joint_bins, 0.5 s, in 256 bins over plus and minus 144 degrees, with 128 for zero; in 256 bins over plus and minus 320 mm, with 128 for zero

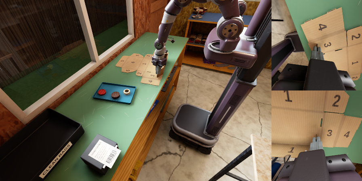R joints -22 57 17 79 -1 27 -6, 480 -17 55, 1 0 -100, 49 -87 1, 2. L joints 7 28 56 82 0 15 65, 393 231 54, -1 0 -100, 95 -30 -1, 2. Torso joints 806. Base. Camera 87 1014 648, 40 -61 -68, -86 -52 -4

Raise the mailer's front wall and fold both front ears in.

122 123 132 135 128 122 82 9 122 131 125 125 128 131 87 8 128 128 128 128
